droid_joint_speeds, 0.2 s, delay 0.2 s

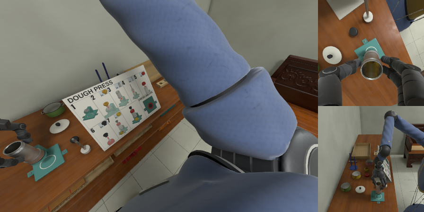R joints 127 -11 -106 101 -60 31 46, 530 321 951, 0 0 -100, -94 34 0, 52, tips 0 -38 176, 15 37 178, -15 37 178. Torso joints 537. Base. Camera 124 -42 1353, 58 -36 -73, -52 -85 0

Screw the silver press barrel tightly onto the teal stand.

[0.22, -0.06, -0.21, 0.04, 0.39, 0.11, -1.84, 0.65, 0.000, 0.000, 0.000, 0.000, 0.000, 0.000, 0.000, 0.000, 0.000, -0.001, 0.000, 0.000, 0.00]
